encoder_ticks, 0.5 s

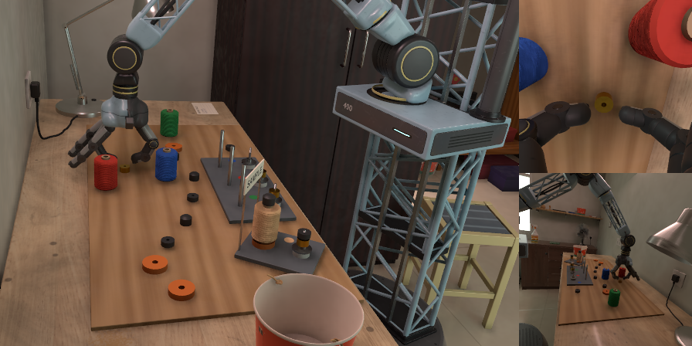R joints 17 48 -4 95 4 37 -8, 735 -243 36, 1 -1 -100, 96 -27 1, 33, tips 0 -30 158, 30 122 160, 0 27 160, -30 124 157. Torso joints 527. Camera 1171 1010 623, -52 -75 -41, -85 52 11
2241,2590,2004,3125,2098,2471,1961,33,0,-30,158,30,122,160,0,27,160,-30,124,157,527

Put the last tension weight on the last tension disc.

2242,2610,2006,3127,2099,2449,1960,32,0,-29,158,30,125,156,0,26,160,-30,125,157,527
